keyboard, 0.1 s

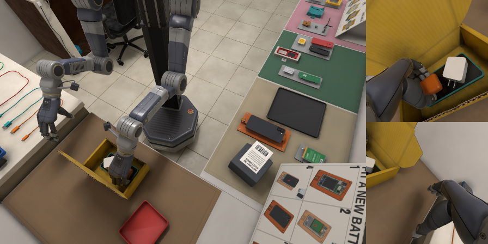R -533 673 378, -4 99 -14, -24 -14 -96, 96, tips 15 -12 123, 21 106 124, 4 106 125, -13 107 122, -28 104 102. L -275 754 212, 0 100 0, 53 0 85, 42, tips 15 -17 124, 22 -74 125, 4 -74 125, -13 -74 122, -27 -70 109. Base. Camera 1639, -4 86 50, 100 5 0

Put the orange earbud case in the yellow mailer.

L> f1 z4 thumb 0 1 0 index 0 -1 0 middle 0 -1 0 ring 0 -2 0 little 0 -2 0
